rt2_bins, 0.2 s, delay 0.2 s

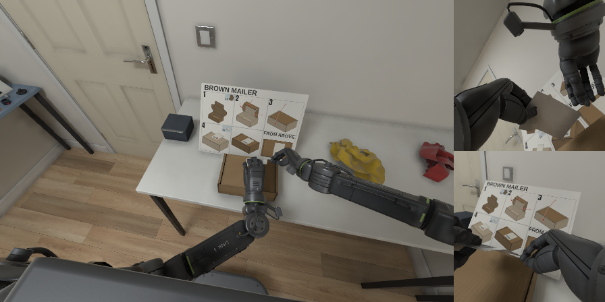R 533 -108 124, 15 57 -81, 98 -2 17, 0, tips 12 42 102, 21 41 104, 3 42 106, -11 55 102, -23 43 92. L 488 -37 165, 90 12 -41, -42 1 -91, 0, tips 13 -36 103, 17 -45 105, 3 -44 106, -10 -39 101, -23 -41 92. Base. Head 8 52. Camera 128 9 683, 61 9 -79, 14 -99 0

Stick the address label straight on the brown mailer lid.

0 128 128 128 128 128 128 255 128 128 128 128 128 128 128 128 128 128 128 128 128 128 128 128 128 128 128 128 128 255 128 128 128 128 128 128 128 128 128 128 128 128 128 128 128 128 128 128 128 128
